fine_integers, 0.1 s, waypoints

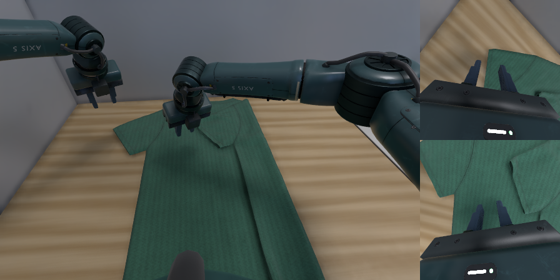R 580 23 87, 36 14 -92, 38 -92 1, 30. L 655 249 148, 37 20 -91, 47 -88 -1, 40. Base. Head -5 42. Camera 113 -7 463, 74 -7 -67, -9 -100 0
57960,2304,8674,-29603,-5920,-5909,2976,65519,24906,14810,-28744,-7223,-6337,3999,0,0,0,-893,7333

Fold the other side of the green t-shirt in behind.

51733,4475,9024,-30258,-5131,-4295,3149,66337,24997,13100,-28889,-7010,-6136,3699,0,-99,0,-924,7323
